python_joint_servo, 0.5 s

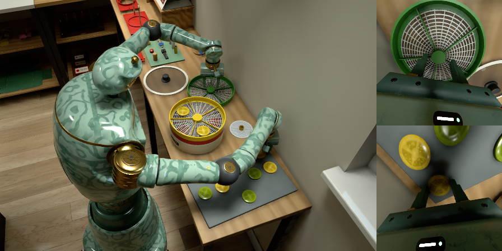R joints 87 18 -72 59 110 -116 1, 631 -159 26, 0 1 -100, -96 27 0, 54. L joints 113 40 -113 81 -105 91 -102, 580 276 58, 0 -1 -100, -93 38 0, 54. Torso joints 265. Base. Camera 78 -827 1107, 22 63 -75, 94 -33 0
right.servo_j([1.518, 0.322, -1.252, 1.027, 1.926, -2.018, 0.025])
right.gripper.move(0.054)
left.servo_j([1.976, 0.706, -1.980, 1.411, -1.827, 1.595, -1.787])
left.gripper.move(0.054)
torso.move(0.265)
base.move(0.000, 0.000, 0.000)

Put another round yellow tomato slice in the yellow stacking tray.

right.servo_j([1.646, 0.320, -1.307, 1.196, 2.136, -2.152, 0.356])
right.gripper.move(0.053)
